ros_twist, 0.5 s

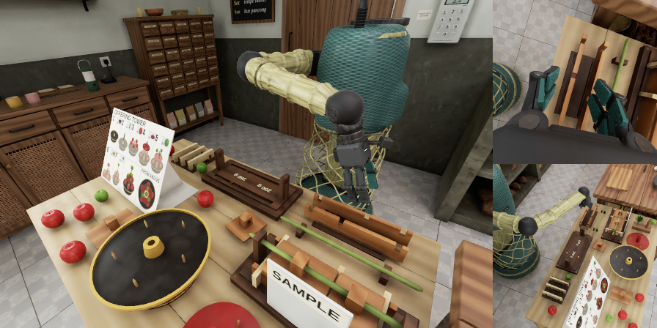R 675 411 132, -7 38 -92, 98 18 0, 64. Base. Camera 1211 587 540, -52 -66 -54, -76 64 -5

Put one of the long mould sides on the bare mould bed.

twist: {linear: {x: -0.001, y: 0.002, z: -0.149}, angular: {x: 0.00, y: 0.00, z: -0.01}}
gripper: {position: 0.036}
cmd_vel: {linear: {x: 0.000, y: 0.000}, angular: {z: 0.000}}
